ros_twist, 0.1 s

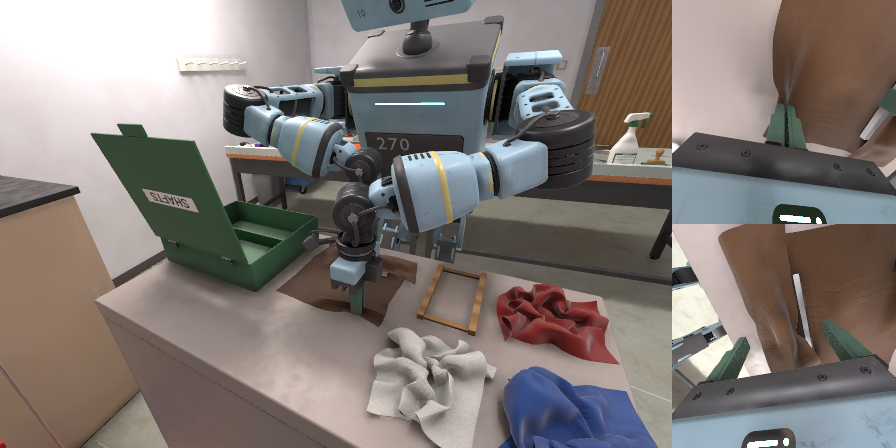R 369 -27 35, 0 0 -100, 100 0 0, 102. L 525 25 13, 0 0 -100, -100 1 0, 2. Base. Camera 946 226 420, -78 -44 -44, -47 88 -5

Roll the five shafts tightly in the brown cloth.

right_twist: {linear: {x: -0.001, y: 0.000, z: -0.040}, angular: {x: 0.00, y: 0.00, z: 0.00}}
right_gripper: {position: 0.102}
left_twist: {linear: {x: 0.000, y: 0.000, z: 0.000}, angular: {x: 0.00, y: 0.00, z: 0.00}}
left_gripper: {position: 0.005}
cmd_vel: {linear: {x: 0.000, y: 0.000}, angular: {z: 0.00}}
